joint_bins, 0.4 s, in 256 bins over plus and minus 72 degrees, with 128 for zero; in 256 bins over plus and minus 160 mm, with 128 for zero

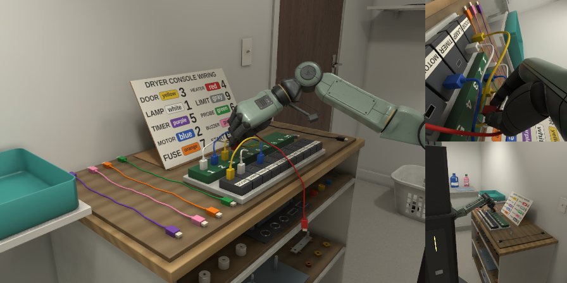R joints 81 14 100 30 -67 -80, 268 -606 950, -3 -60 -80, 97 -20 11, 2, tips 20 41 148, 22 71 150, 8 54 76, -13 51 67. Torso joints 697. Base. Camera 1051 -76 1267, -74 -59 -32, -62 78 0

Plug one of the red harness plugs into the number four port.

128 129 127 129 125 122 0 128 128 128 128 128 128 128 128 128 128 128 128 128 128 128 128
